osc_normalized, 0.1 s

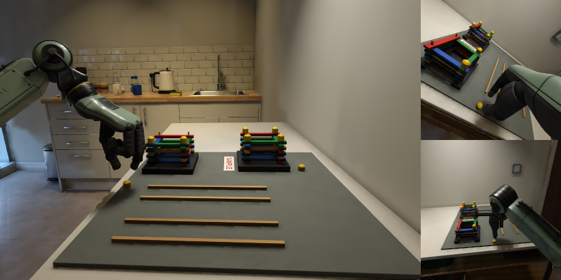R 415 219 74, 0 0 -100, 99 -13 0, 11, tips 20 34 149, 21 77 150, 8 52 90, -13 49 79. Base. Camera 605 -366 284, 2 96 -26, 100 -3 -2

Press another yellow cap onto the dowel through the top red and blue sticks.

[-0.002, 0.000, -0.021, 0.000, 0.000, 0.000, 0.81, 0.000, 0.000, 0.000, 0.000, 0.000, 0.000, 0.000, 0.000, 0.000, 0.000, 0.000, 0.000, 0.000, 0.000, 0.000]
